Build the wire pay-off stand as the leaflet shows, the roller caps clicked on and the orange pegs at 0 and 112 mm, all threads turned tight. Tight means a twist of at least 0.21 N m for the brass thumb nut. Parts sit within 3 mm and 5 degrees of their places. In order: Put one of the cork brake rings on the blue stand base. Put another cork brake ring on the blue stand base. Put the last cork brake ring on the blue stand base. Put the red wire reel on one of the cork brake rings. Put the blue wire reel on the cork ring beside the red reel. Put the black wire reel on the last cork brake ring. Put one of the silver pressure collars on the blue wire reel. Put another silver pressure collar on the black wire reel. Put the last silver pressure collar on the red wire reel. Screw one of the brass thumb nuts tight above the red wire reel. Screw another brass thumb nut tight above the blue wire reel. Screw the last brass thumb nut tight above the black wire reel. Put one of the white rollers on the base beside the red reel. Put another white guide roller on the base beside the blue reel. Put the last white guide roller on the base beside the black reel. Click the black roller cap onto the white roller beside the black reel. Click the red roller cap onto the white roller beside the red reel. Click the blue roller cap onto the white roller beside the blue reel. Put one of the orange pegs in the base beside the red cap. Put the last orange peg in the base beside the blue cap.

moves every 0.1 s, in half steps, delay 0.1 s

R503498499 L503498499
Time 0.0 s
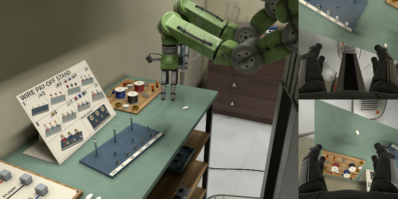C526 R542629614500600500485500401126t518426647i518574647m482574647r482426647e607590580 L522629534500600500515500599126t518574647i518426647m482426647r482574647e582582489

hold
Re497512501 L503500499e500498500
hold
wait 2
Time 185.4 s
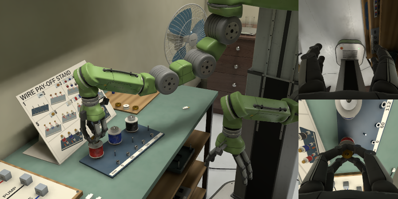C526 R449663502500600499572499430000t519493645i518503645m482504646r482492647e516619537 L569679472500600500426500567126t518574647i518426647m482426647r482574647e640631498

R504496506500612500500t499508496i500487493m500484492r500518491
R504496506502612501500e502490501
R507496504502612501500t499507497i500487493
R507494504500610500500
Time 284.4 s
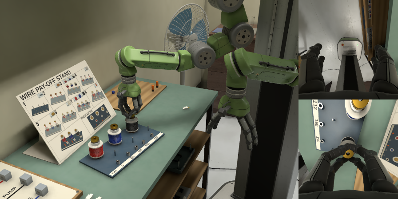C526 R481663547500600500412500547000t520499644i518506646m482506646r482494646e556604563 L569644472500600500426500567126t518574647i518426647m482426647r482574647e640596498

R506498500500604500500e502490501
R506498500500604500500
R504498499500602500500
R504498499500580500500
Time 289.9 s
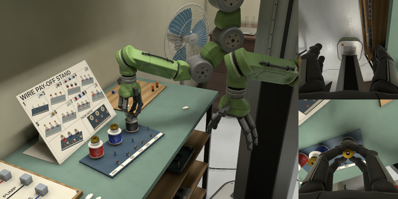C526 R481663548500600500580500560002t519492648i518509647m482508648r482488647e554620563 L569644472500600500426500567126t518574647i518426647m482426647r482574647e640595498

Rt499511493i500484492m500485491r500518492
R503498499500508500500t499512494i500484492m500485492r500517492
R503498499500544500500
R504496501500582500500t499508496i500487494m500489494r500513494
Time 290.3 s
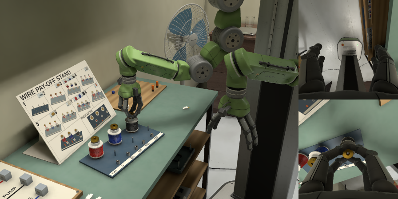C526 R481663547500600500581500558000t519493646i518507646m482506645r482492646e554620563 L569644472500600500426500567126t518574647i518426647m482426647r482574647e640595498

R504496501499600502500t499509496m500488494r500513494
R502496501499602502500t499510495i500486493m500486493r500515493e502494501
R502496501500604500500
R504496501500604500500
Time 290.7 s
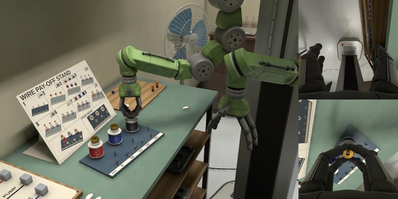C526 R481663547500600500600500495000t519493646i518506645m482506645r482492646e555618563 L569644472500600500426500567126t518574647i518426647m482426647r482574647e640595498

R504496501500604500500
R504496501500602500500
R504496501500604500500
R504496501500604500500
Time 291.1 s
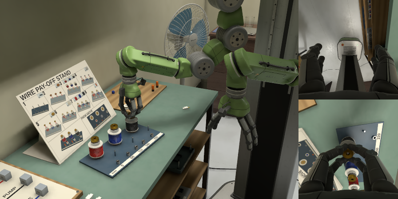C526 R481663547500600500567500426000t519493646i518506645m482506645r482493645e556615563 L569644472500600500426500567126t518574647i518426647m482426647r482574647e640595498

R504496501500604500500e500490500
R504496501500604500500
R506496502500604500500
R506496502500602500500
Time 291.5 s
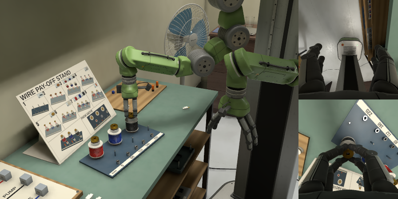C526 R481663547500600500487500401000t519493646i518506645m482506645r482493645e556612563 L569644472500600500426500567126t518574647i518426647m482426647r482574647e640595498

R506496502500604500500
R506496502500604500500
R506496502500604500500e500490500
R506496502500602500500
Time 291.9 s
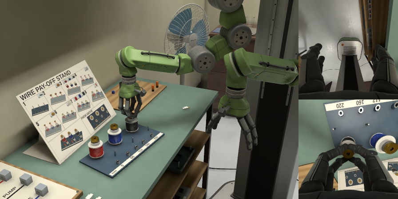C526 R481663547500600500421500439000t519494646i518507646m482507646r482493645e556609563 L569644472500600500426500567126t518574647i518426647m482426647r482574647e640595498

R506496502500604500500
R506496502500604500500
R504496501500604500500
R504496501500604500500
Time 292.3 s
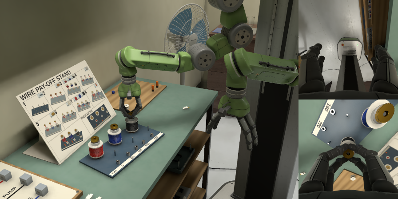C526 R481663547500600500400500502000t519494646i518507646m482507646r482493645e556606563 L569644472500600500426500567126t518574647i518426647m482426647r482574647e640595498

R506496500500604500500
R506496500500604500500e502490501
R504496501500602500500
R504496501500604500500
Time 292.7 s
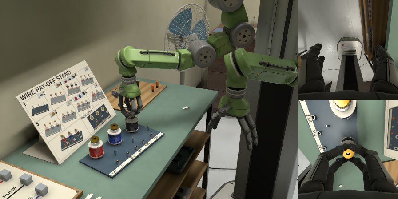C526 R481663547501600500430501571000t519494646i518507646m482506646r482494645e556603563 L569644472500600500426500567126t518574647i518426647m482426647r482574647e640595498

R506496500500604500500
R504496499502596501500
R504496499500560500500
hold
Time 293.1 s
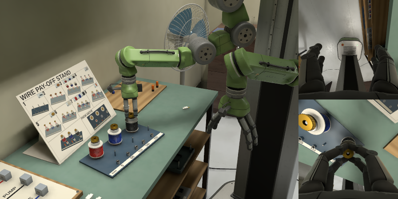C526 R481663547501600500498500600000t519494646i518507646m482506646r482493645e556600564 L569644472500600500426500567126t518574647i518426647m482426647r482574647e640595498

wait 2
Rt499508496i500487494m500488494r500512494
Rt499501499i500496498m500496498r500504498
Rt499493500i500506500m500506500r500494500
R504496499500492500500t499491501i500509501m500509501r500491501
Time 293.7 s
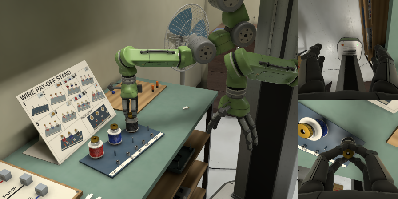C526 R481663547501600499508501600000t519492646i518507646m482507646r482492646e556599564 L569644472500600500426500567126t518574647i518426647m482426647r482574647e640595498

R504498499500456500500t499491501i500510501m500510501r500491501
R504498501500420500500i500508501r500493501e500518500 Le498498499
R502498501500402500500t500499500i500503500m500503500r500498500
R500498500500398500500i500499500m500499500
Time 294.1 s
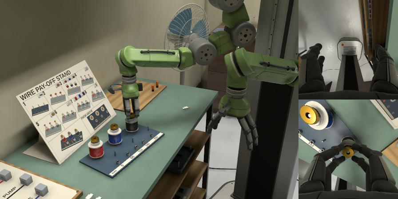C526 R481663547501600500459501591019t518483647i518518647m482517647r482483646e556602563 L569644472500600500426500567126t518574647i518426647m482426647r482574647e640595498

R502500501500398500500m500499500r500501500
R502500501499398502500
R502498501499398502500
R503498499500398500500
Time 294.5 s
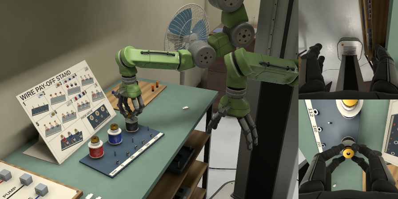C526 R481663547500600500411500546016t518484646i518516647m482516647r482484646e556604563 L569644472500600500426500567126t518574647i518426647m482426647r482574647e640595498

R503498499500398500500e496516499
R504498501500398500500
R502498501500398500500
R502498501500398500500
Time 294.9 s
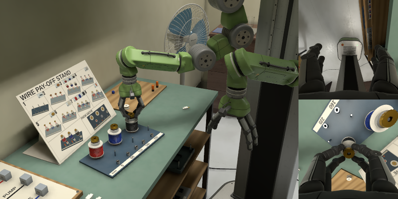C526 R481663547500600500404500472016t518484646i518516647m482516647r482484646e557607563 L569644472500600500426500567126t518574647i518426647m482426647r482574647e640596498

R502498501500398500500
R504498501500398500500
R502498501500400500500e496520499 Le500498500
R502498501500398500500
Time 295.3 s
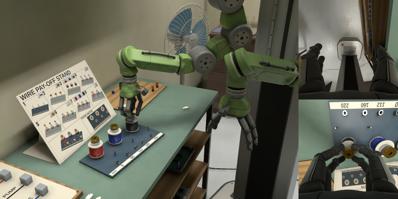C526 R481663547500600500450500413016t518484646i518516647m482516647r482484646e556610563 L569644472500600500426500567126t518574647i518426647m482426647r482574647e640596498

R502500501500398500500
R502500501500398500500
R502498501500398500500
R502496501500398500500
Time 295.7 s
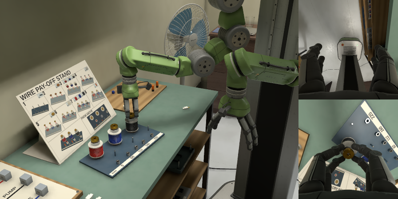C526 R481663547500600500524500403016t518484646i518516647m482516647r482484646e556614563 L569644472500600500426500567126t518574647i518426647m482426647r482574647e640596498

R502498501502398501500
R503500499500398500500
R503498499500398500500
R502498501500406500500
